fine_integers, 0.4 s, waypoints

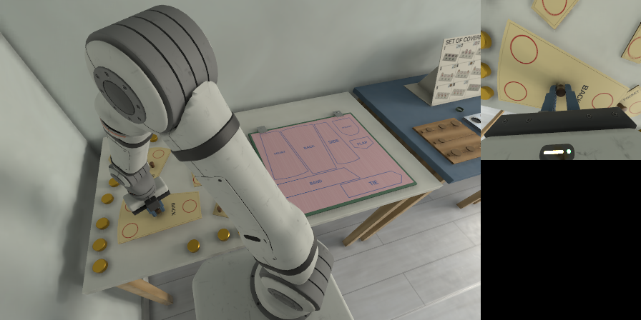R 366 299 69, -1 0 -100, 39 -92 0, 17. Base. Camera -4 130 717, 60 -17 -78, -28 -96 0
36632,29944,6917,-30777,-6224,128,1703,0,0,0

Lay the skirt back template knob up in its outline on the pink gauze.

40200,15925,7382,-31404,-1027,156,1391,20,-1,0
